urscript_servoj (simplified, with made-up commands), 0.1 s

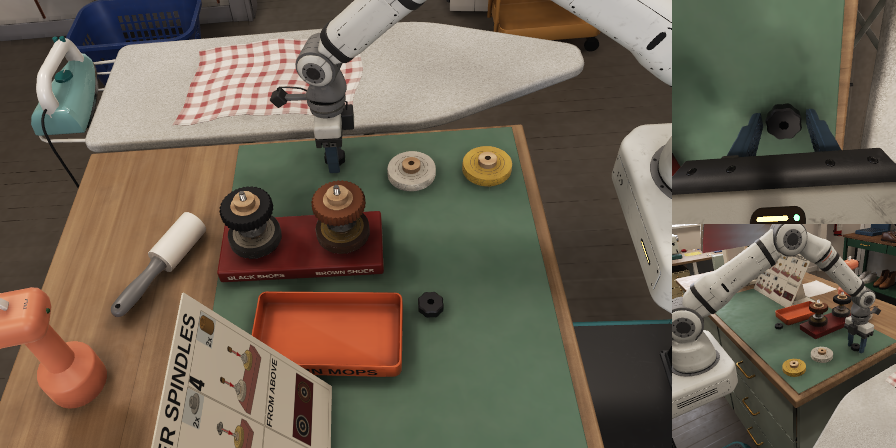R joints 16 53 82 0 45 -16, 665 -177 24, 0 0 -100, 0 -100 0, 52. Torso joints 599. Base. Camera 542 739 903, 10 -64 -76, -99 -3 -10
servoj([0.2850, 0.9194, 1.4346, -0.0017, 0.7855, -0.2824])
rq_move(135)
set_torso([0.599])
set_base([0.000, 0.000, 0.0000])

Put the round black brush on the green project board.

servoj([0.2825, 0.8822, 1.4404, -0.0023, 0.8159, -0.2805])
set_base([0.000, 0.000, -0.0001])
